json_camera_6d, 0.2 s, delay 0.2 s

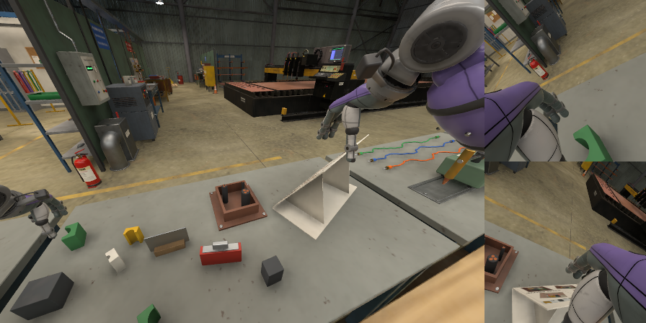R 217 -40 379, 0 86 51, -8 -51 85, 96, tips 15 -12 123, 21 106 124, 4 106 125, -13 107 122. L -565 186 491, 0 86 51, 55 43 -72, 77, tips 15 -1 124, 24 -92 126, 6 -93 125, -10 -40 66. Base. Head -5 31. Camera 519, 0 -86 -51
{"right": {"position": [0.217, -0.040, 0.379], "rotation": [-0.996, 0.044, -0.072, -0.084, -0.512, 0.855], "gripper": 0.096, "thumb": [0.015, -0.012, 0.123], "index": [0.021, 0.106, 0.124], "middle": [0.004, 0.106, 0.125], "ring": [-0.013, 0.107, 0.122]}, "left": {"position": [-0.565, 0.186, 0.491], "rotation": [0.835, -0.285, 0.471, 0.550, 0.429, -0.716], "gripper": 0.077, "thumb": [0.015, -0.001, 0.124], "index": [0.024, -0.092, 0.126], "middle": [0.006, -0.093, 0.125], "ring": [-0.010, -0.040, 0.066]}, "base": [0.000, 0.000, 0.000], "head": [-0.083, 0.539]}

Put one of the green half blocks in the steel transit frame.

{"right": {"position": [0.217, -0.040, 0.379], "rotation": [-0.996, 0.044, -0.072, -0.084, -0.512, 0.855], "gripper": 0.096, "thumb": [0.015, -0.012, 0.123], "index": [0.021, 0.106, 0.124], "middle": [0.004, 0.106, 0.125], "ring": [-0.013, 0.107, 0.122]}, "left": {"position": [-0.559, 0.196, 0.502], "rotation": [0.836, -0.282, 0.471, 0.549, 0.430, -0.717], "gripper": 0.077, "thumb": [0.015, -0.001, 0.124], "index": [0.024, -0.092, 0.126], "middle": [0.006, -0.093, 0.125], "ring": [-0.010, -0.040, 0.066]}, "base": [0.000, 0.000, 0.000], "head": [-0.083, 0.539]}
